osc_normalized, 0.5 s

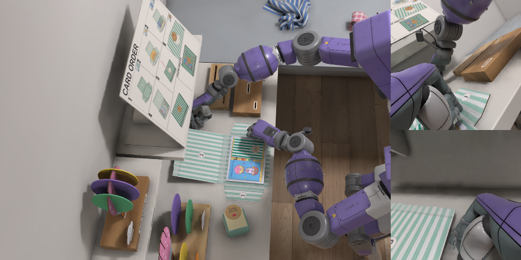R 727 -111 12, 2 64 -77, 100 -2 0, 0, tips 21 44 80, 18 46 124, 6 44 74, -10 40 66. L 515 -96 12, 40 -24 -89, -76 46 -46, 0, tips 21 -44 80, 17 -50 125, 6 -43 74, -10 -40 66. Base. Camera 475 878 1596, 14 -52 -84, -99 -11 -9

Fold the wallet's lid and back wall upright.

[-0.273, 0.078, -0.005, 0.002, 0.004, 0.001, 1.00, 0.000, 0.000, 0.000, -0.006, -0.001, 0.002, 0.000, 0.000, 0.000, 0.000, 0.000, 0.000, 0.000, 0.000, 0.000, 0.000, 0.000, 0.000, 1.00, 0.000, 0.000, 0.000, 0.005, 0.019, -0.012, 0.000, 0.000, 0.000, 0.000, 0.000, 0.000, 0.000, 0.000, 0.000]
